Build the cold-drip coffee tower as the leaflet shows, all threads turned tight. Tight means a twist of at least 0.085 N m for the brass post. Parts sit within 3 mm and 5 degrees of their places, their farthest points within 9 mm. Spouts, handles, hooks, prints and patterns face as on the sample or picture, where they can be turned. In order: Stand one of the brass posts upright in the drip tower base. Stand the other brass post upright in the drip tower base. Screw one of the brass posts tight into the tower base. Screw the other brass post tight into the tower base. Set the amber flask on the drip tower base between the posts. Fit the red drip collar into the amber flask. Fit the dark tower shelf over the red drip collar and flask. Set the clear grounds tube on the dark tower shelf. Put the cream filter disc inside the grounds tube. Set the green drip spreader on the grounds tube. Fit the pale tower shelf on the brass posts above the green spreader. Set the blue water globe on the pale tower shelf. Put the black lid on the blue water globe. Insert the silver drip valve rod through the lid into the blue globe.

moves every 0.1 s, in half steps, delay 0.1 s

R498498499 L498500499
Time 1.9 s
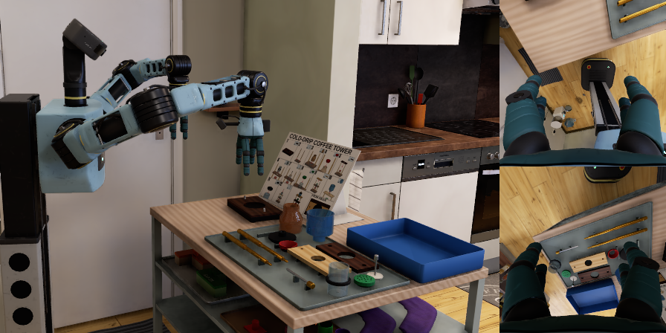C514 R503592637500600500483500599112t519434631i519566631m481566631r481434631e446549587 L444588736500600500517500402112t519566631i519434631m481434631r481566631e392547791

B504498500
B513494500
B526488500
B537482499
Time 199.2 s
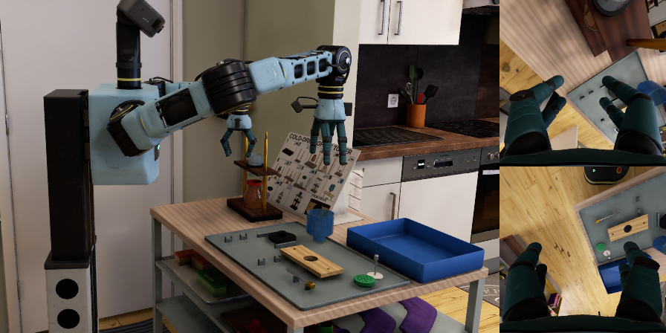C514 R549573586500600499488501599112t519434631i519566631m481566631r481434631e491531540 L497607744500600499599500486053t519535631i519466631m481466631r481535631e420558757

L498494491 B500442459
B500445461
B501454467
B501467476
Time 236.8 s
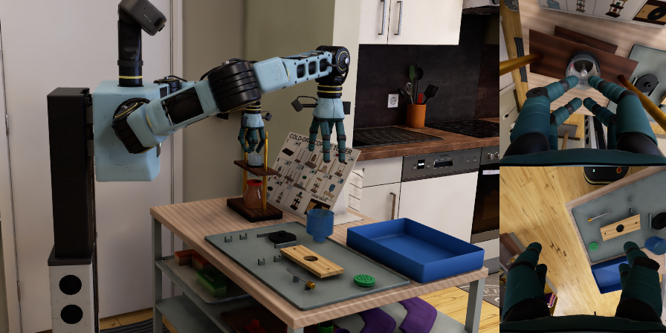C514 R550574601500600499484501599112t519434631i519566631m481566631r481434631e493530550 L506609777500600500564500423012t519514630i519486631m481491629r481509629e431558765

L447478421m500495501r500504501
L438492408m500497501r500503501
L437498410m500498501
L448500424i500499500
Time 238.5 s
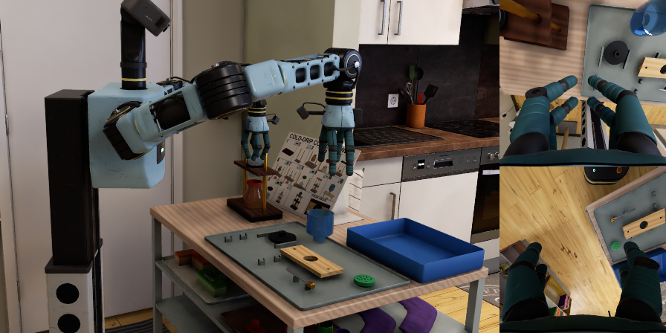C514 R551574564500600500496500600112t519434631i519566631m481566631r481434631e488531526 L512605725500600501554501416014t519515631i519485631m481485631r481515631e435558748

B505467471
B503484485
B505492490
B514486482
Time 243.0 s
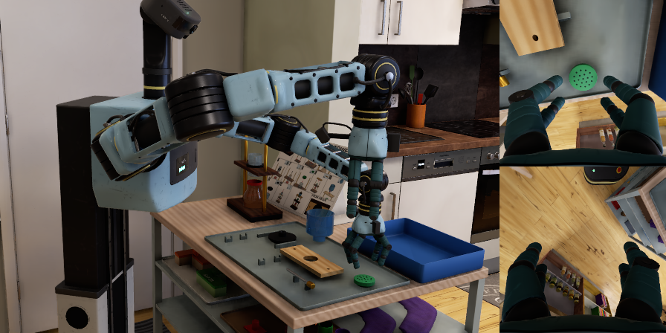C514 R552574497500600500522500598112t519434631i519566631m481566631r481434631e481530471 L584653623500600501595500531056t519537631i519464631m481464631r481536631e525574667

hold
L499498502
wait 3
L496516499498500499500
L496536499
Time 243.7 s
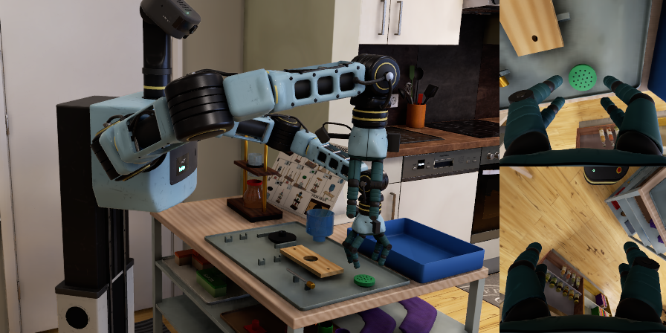C514 R552574497500600500522500598112t519434631i519566631m481566631r481434631e481530471 L584653624500600501595500530056t519537631i519464631m481464631r481536631e525574667

L496556499
L496562499
L496556499
L496546499
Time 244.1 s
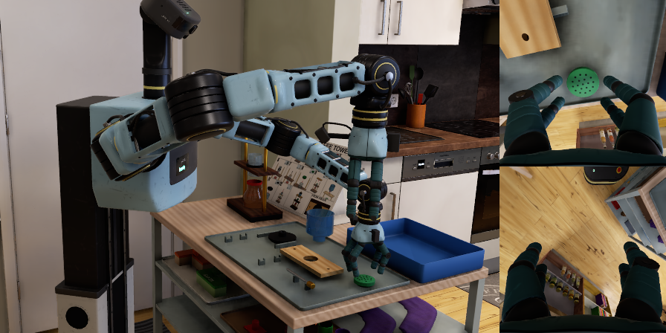C514 R552574497500600500522500598112t519434631i519566631m481566631r481434631e481530471 L584660623500600500595500530056t519537631i519464631m481464631r481536631e525578665

L498528499
hold
hold
hold
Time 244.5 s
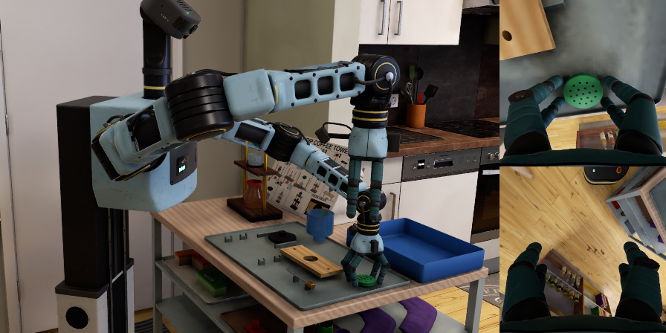C514 R552574497500600500522500598112t519434631i519566631m481566631r481434631e481530471 L584667623500600500595500531056t519537631i519464631m481464631r481536631e526580663

hold
Lt500495500i500505500m500505500r500495500
hold
Lt500495500i500505500m500505500r500495500
Lt500495500i500505500m500505500r500495500
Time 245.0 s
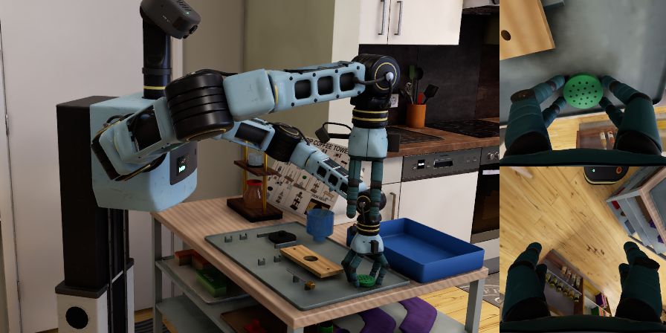C514 R552574497500600500522500598112t519434631i519566631m481566631r481434631e481530471 L584667623500600500595500530049t519532631i519468631m481467631r481533631e526580663

Lt500495500i500505500m500505500r500495500
Lt500499500i500505500m500505500r500495500
Lt500497499i500503499m500503499r500497499
L498496501t500492498i500511498m500511498r500489498
L498480501t500487496i500518495m500518495r500482495
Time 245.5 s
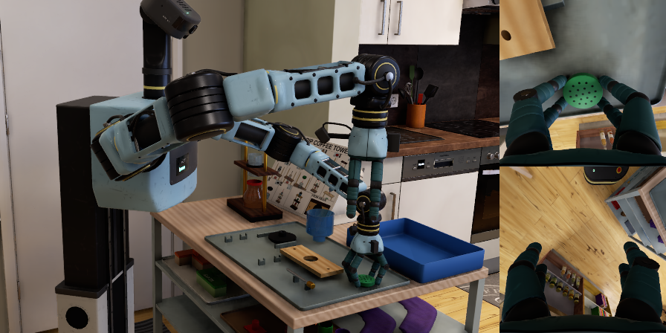C514 R552574497500600500522500598112t519434631i519566631m481566631r481434631e481530471 L584667623500600500595500530043t519530631i519470631m481470631r481529631e526580663

L496460501t500486496i500521494m500521494r500480494
L493440504t500487497
L484426512m500521494
L468422527
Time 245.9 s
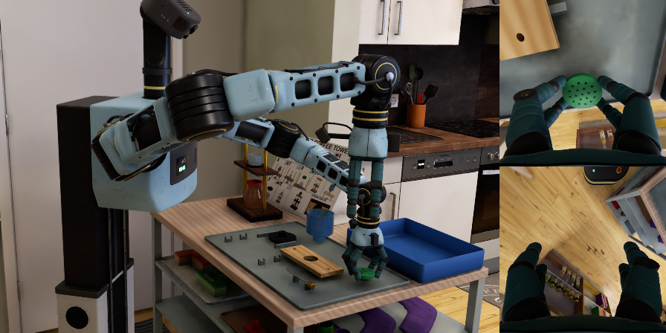C514 R552574497500600500522500598112t519434631i519566631m481566631r481434631e481530471 L583660624500600500595500530040t519528630i519471631m481471631r481527631e525578665

L454420541
L448428548
L450436548
L458448538
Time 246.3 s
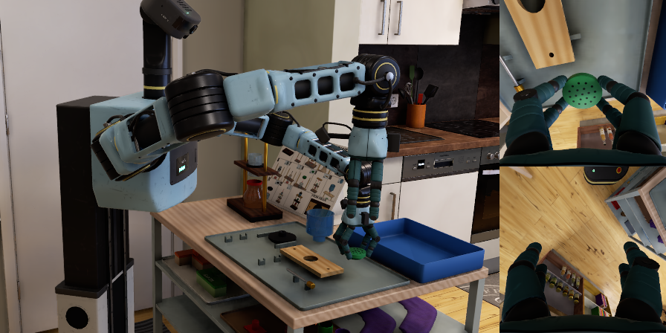C514 R552574497500600500522500598112t519434631i519566631m481566631r481434631e481530471 L577648630501600500595499531040t519528630i519471631m481471631r481527631e520572676

L467460528
L479476517
hold
hold
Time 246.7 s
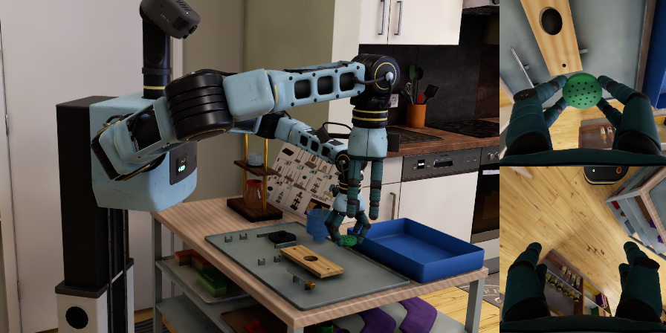C514 R552574497500600500522500598112t519434631i519566631m481566631r481434631e481530471 L572642635501600500595500530040t519528630i519471631m481471631r481527631e515568683

hold
B499501501
B493506511
B481516529
B469526546
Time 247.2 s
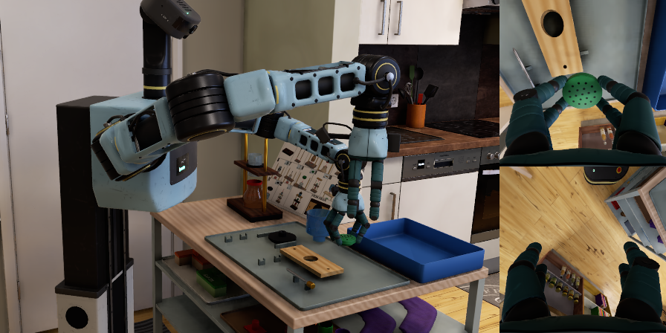C514 R553574498500600500521500598112t519434631i519566631m481566631r481434631e481530473 L571641636500600500595500531040t519528630i519471631m481471631r481527631e513568685

B462531555
B464530553
B472523541
B486512521
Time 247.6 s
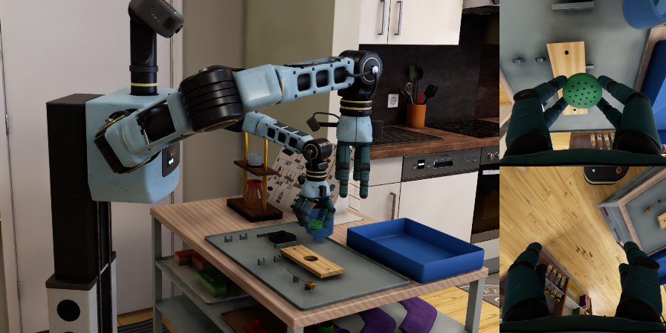C514 R551573532500600499507501600112t519434631i519566631m481566631r481434631e484530493 L549641671501600499589500545040t519528630i519471631m481471631r481527631e486568709

B495509513
B498518522
B495533539
B492543551
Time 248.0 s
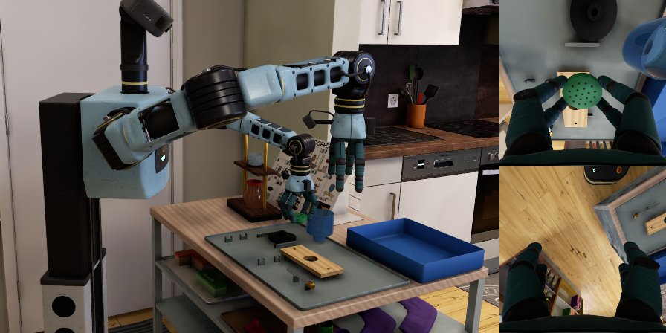C514 R553575541500600501501499600112t519434631i519566631m481566631r481434631e487531504 L542641680500600501587500550040t519528630i519471631m481471631r481527631e476568718

B490545553
B491539546
B495525530
hold
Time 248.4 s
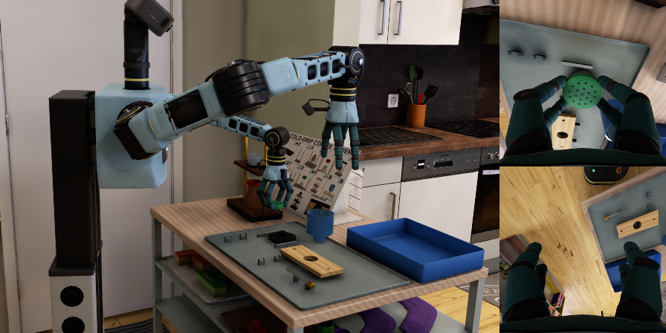C514 R554573585500600498486502599112t519434631i519566631m481566631r481434631e496530532 L524642720501600499578500562040t519528630i519471631m481471631r481527631e453568743

hold
hold
hold
hold
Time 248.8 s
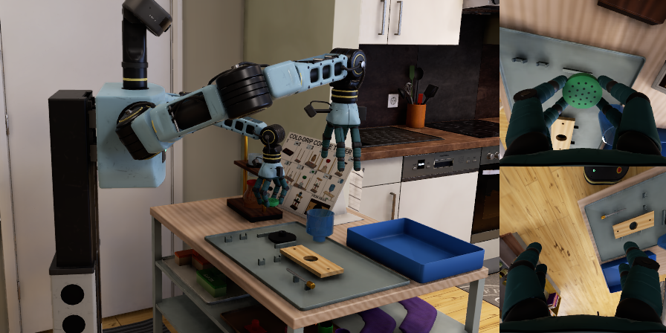C514 R556575583499600500485500599112t519434631i519566631m481566631r481434631e497531535 L523641719500600500577500563040t519528630i519471631m481471631r481527631e452568745

hold
hold
hold
hold
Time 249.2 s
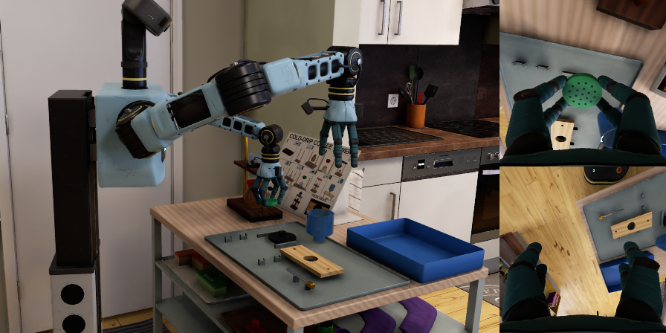C514 R554573587500600499484501599112t519434631i519566631m481566631r481434631e498530536 L522642722500600499577500564040t519528630i519471631m481471631r481527631e451568745

hold
hold
hold
L482492505500510500500
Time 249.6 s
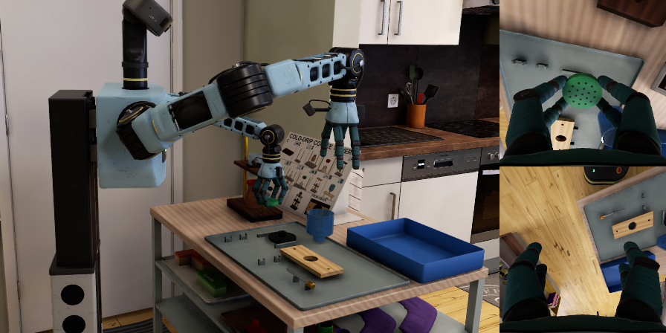C514 R555574585500600500484500599112t519434631i519566631m481566631r481434631e498530535 L522641721500600500577500563040t519528630i519471631m481471631r481527631e451568745

L466486510500522500500
L441476517500538500500
L420468526500552500500
L403458536500564500500
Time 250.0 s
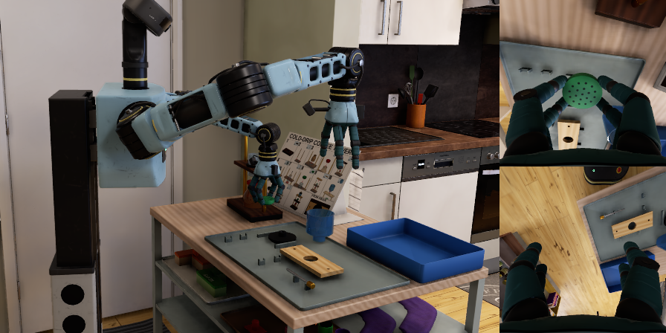C514 R555574586500600500484500599112t519434631i519566631m481566631r481434631e498530535 L518640722500600500583500555040t519528630i519471631m481471631r481527631e447567747

L394452546500574500500
L396446557500580500500t499489498i501521494m501521494r501482495
L403442567499584502500
L418438579499584502500
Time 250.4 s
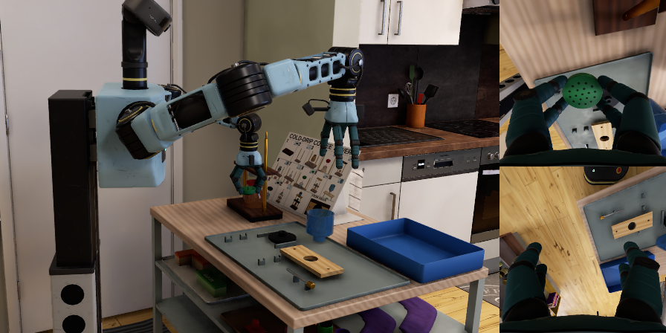C514 R555574586500600500484500599112t519434631i519566631m481566631r481434631e498531535 L502632730501600500598499519040t519528630i519471631m481471631r481527631e429562751

L436436592501584502500
L460434603502584501500
L480434611502584501500
L503438613500584500500
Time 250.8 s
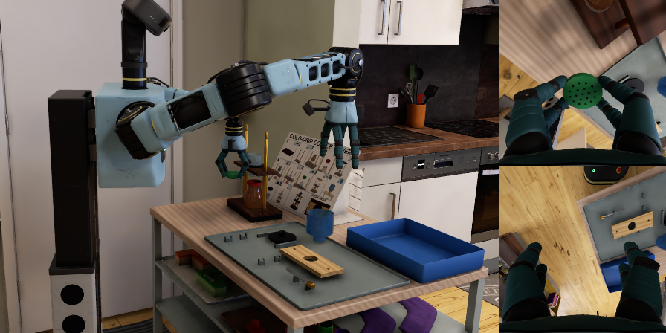C514 R555574586500600500484500599112t519434631i519566631m481566631r481434631e498531536 L490622744501600500596499471040t519528631i519471631m481471631r481528631e414558751

L522442612500582500500
L536448603502576501500
L543454595502570501500
L541462579502560501500
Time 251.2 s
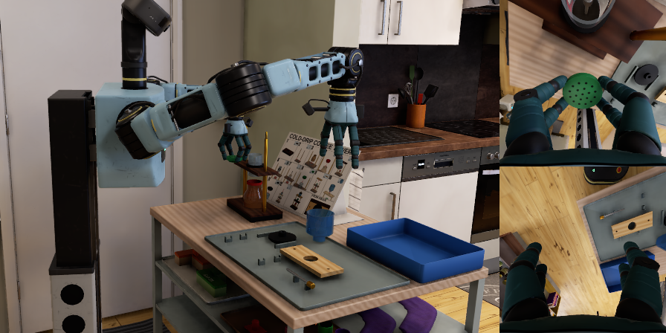C514 R555574586500600499484501599112t519434631i519566631m481566631r481434631e498531536 L492613763500600499573499431040t519528631i519471631m481471631r481528631e416558751

L536468566502550501500
L530476550502540499500
L522482535502528499500
L514490518502518499500
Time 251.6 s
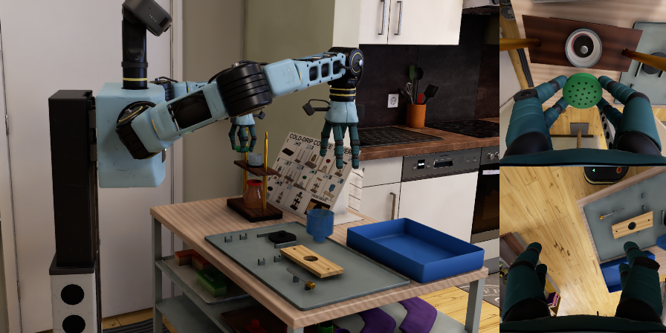C514 R555574586500600499484501599112t519434631i519566631m481566631r481434631e498530535 L499607775500600499548499412040t519528631i519471631m481471631r481528631e426559751

hold
hold
L499496498
hold
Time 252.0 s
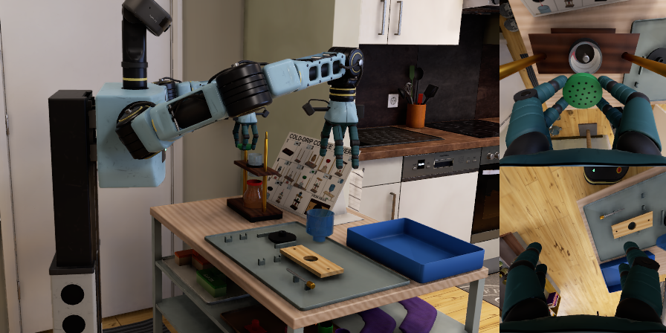C514 R555574586500600499484501599112t519434631i519566631m481566631r481434631e498530535 L501606778500600499541499409040t519528631i519471631m481471631r481528631e429559751

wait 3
L499498496
hold
hold
L516502502497500510500
Re501500502 L533504509493500517500e584498488
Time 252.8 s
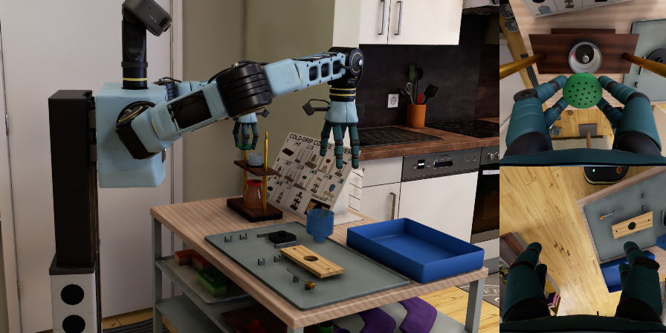C514 R555574586500600499484501599112t519434631i519566631m481566631r481434631e498530536 L501606778500600500541499409040t519528631i519471631m481471631r481528631e429559751

L546508513491500525500
L549508511491500525500
L538510506495500517500
L522510502
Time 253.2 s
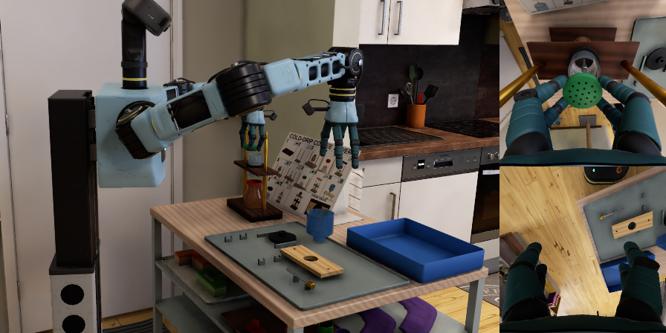C514 R555574586500600499484501599112t519434631i519566631m481566631r481434631e498530536 L507607780489599495541500409040t519528631i519471631m481471631r481528631e444559748

L510510501
L504512501
L506512502
L506512502
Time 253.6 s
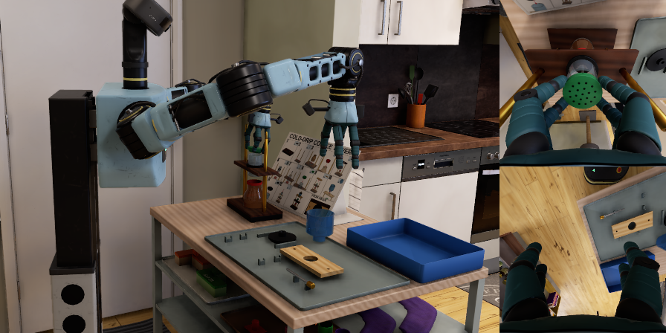C514 R555574586500600499484501599112t519434631i519566631m481566631r481434631e498530535 L510609781485599494541500409040t519528631i519471631m481471631r481528631e452559746

L504510501503500497500
L498506499505500491500
L494502498509500484500
L488500497510500480500
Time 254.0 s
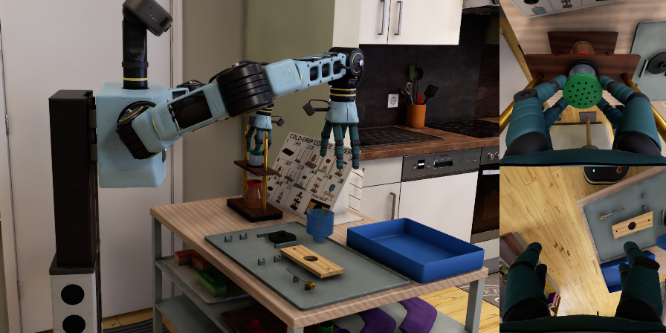C514 R555574586500600499484501599112t519434631i519566631m481566631r481434631e498530535 L512612781487599495541501409040t519528631i519471631m481471631r481528631e452560746

L489502495507500481500
L491506495506500485500
L495506496503500490500
hold
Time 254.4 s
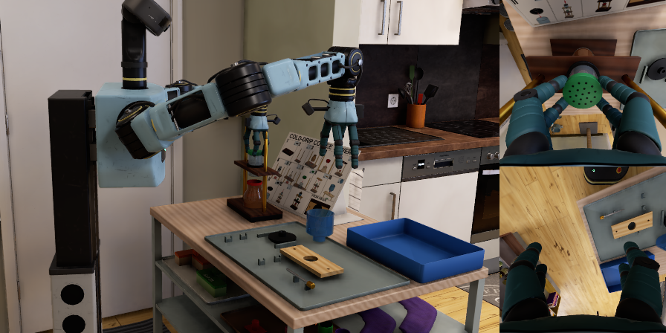C514 R555573586500600499484501599112t519434631i519566631m481566631r481434631e498530535 L510612781497600499541501409040t519528631i519471631m481471631r481528631e443560749

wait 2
Lt500491499i501516496m501516496r501486497
Lt500497500i500505499m500505499r500495499
Lt500501500i500499500m500499500r500501500
Lt500503500i500497500m500497500r500503500
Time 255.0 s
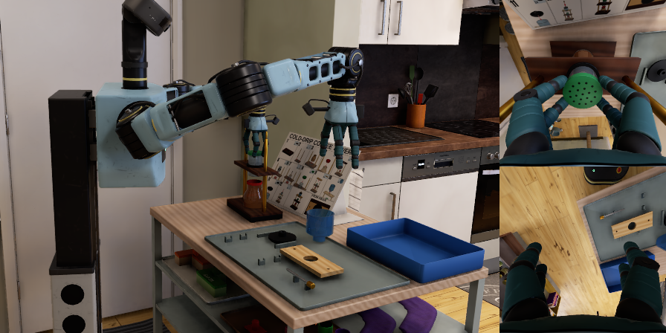C514 R555574586500600499484501599112t519434631i519566631m481566631r481434631e498530535 L510613781499600500541500409042t519529631i519471631m481471631r481529631e441560749

Lt500505500i500495500m500495500r500504500
Lt500507500i500493500m500493500r500508500
Lt500505500m500495500r500506500
Li500497500
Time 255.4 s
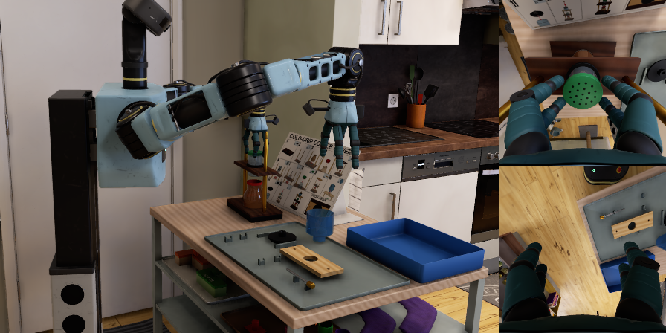C514 R555574586500600499484501599112t519434631i519566631m481566631r481434631e498530535 L510613781499600500541500409054t519535631i519465631m481465631r481534631e441560749

Lr500501500
hold
L499496496
hold
L499492498
L497474497
L497454497
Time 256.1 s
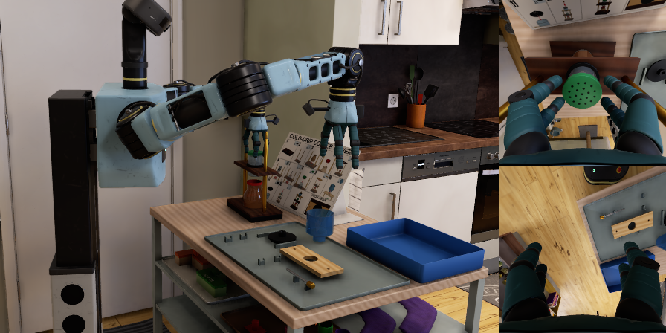C514 R555574586500600499484501599112t519434631i519566631m481566631r481434631e498530535 L510613781499600500541500409057t519537631i519463631m481464631r481536631e441560749

L494438492
L487432486
L469430469
L449434451
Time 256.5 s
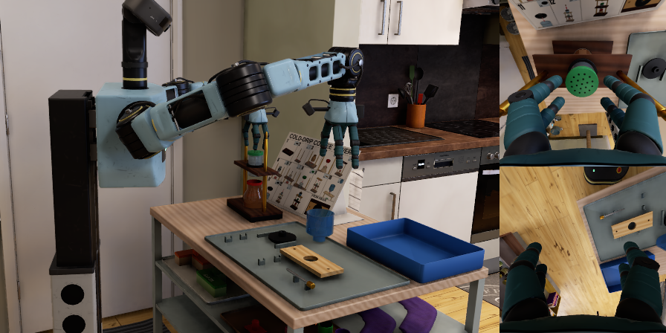C514 R555574586500600499484501599112t519434631i519566631m481566631r481434631e498530535 L510604780499600500541500409057t519537631i519463631m481464631r481536631e440558750

L433452434501500498500
L424472428
L431488434
L446496448
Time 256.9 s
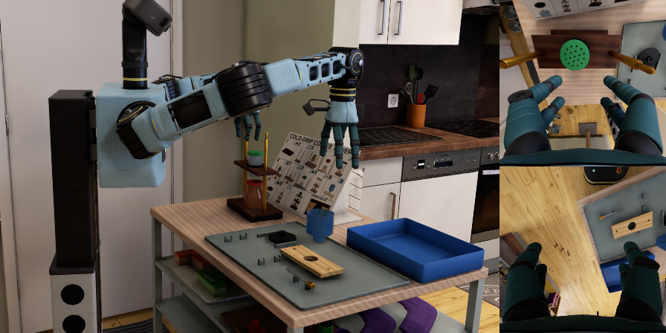C514 R555574586500600499484501599112t519434631i519566631m481566631r481434631e498530535 L501596772500600501541501409057t519537631i519463631m481464631r481536631e428557751

L468500466
hold
hold
hold
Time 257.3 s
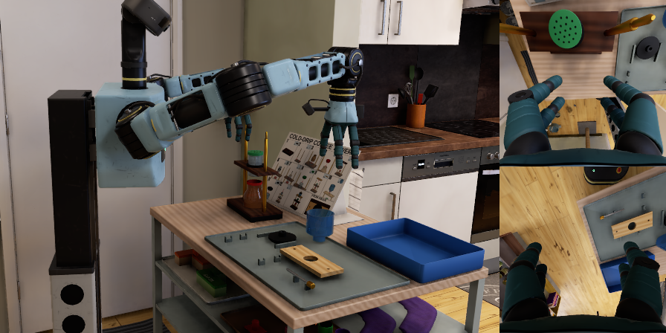C514 R555574586500600499484501599112t519434631i519566631m481566631r481434631e498530536 L494595765500600501541501409057t519537631i519463631m481464631r481536631e420557751

hold
R497500497
R497510497e501512502 L497508497e504510501
R499526498e501528502 L499524498e504526501
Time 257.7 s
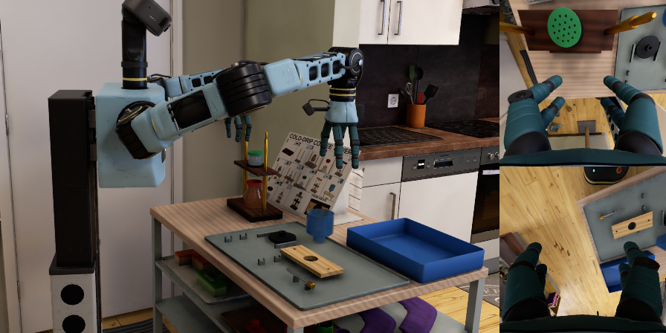C514 R555574586500600499484501599112t519434631i519566631m481566631r481434631e498530536 L494596765500600500541500409057t519537631i519463631m481464631r481536631e420557751

R499544498e501544502 L499544498e502542501
R499560498e502556501 L499558498e502552501
R499564498e502558501 L499562498e500556500
R497560497e502558501 L497558497e502556501
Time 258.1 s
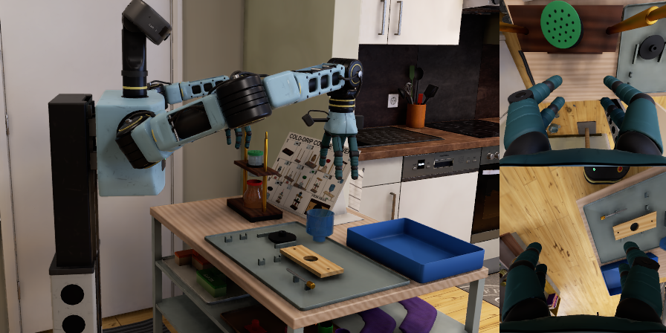C514 R555581586500600499484501599112t519434631i519566631m481566631r481434631e498536535 L494603765500600500541500409057t519537631i519463631m481464631r481536631e420562751

R497554497e501556502 L497554497e502556501
R497546497e501554504 L497546497e504554501
R499532498e500542506 L499532498e506546500
R499516498
